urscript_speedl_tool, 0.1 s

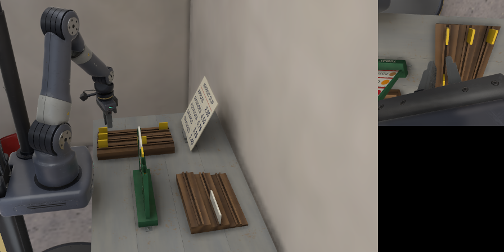R -318 962 1455, 1 100 -1, -49 1 87, 22. Base. Camera 1135, 1 55 83, 100 -2 0

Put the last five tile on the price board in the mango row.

speedl(in_tool([0.026, 0.206, 0.172, -0.04, -0.02, 0.75]), a=5)
rq_move(205)
set_base([0.000, 0.000, 0.00])
